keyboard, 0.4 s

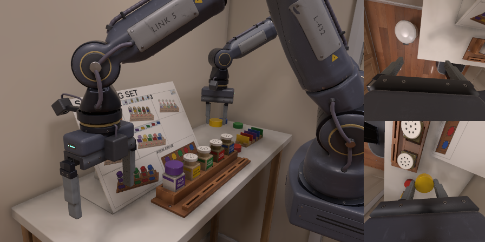R 135 295 974, 1 100 0, -97 1 23, 47. L -126 269 429, 0 100 0, 54 0 84, 110. Base. Camera 427, 1 29 96, 100 -3 0

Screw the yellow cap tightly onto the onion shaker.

R> a31 r6 s91 q40 x10
